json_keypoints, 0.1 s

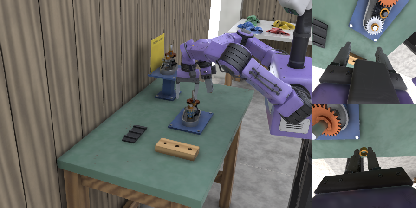R 394 -195 133, -25 0 -97, 0 -100 0, 22. L 488 9 172, 0 2 -100, -99 -15 -1, 70. Base. Camera 337 1485 807, 17 -89 -42, -98 -20 2
{"right": {"points": [423.9, -194.9, 249.4, 393.8, -174.3, 133.2, 393.8, -216.0, 133.3]}, "left": {"points": [487.4, 5.9, 291.5, 443.3, 2.4, 171.2, 532.1, 15.4, 171.8]}, "base": [0.0, 0.0, 0.000]}

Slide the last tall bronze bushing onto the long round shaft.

{"right": {"points": [463.2, -159.2, 292.7, 433.3, -139.9, 176.5, 433.2, -178.6, 176.5]}, "left": {"points": [509.2, 76.5, 280.2, 465.0, 70.3, 160.0, 553.7, 84.7, 160.3]}, "base": [-0.1, 0.0, 0.000]}
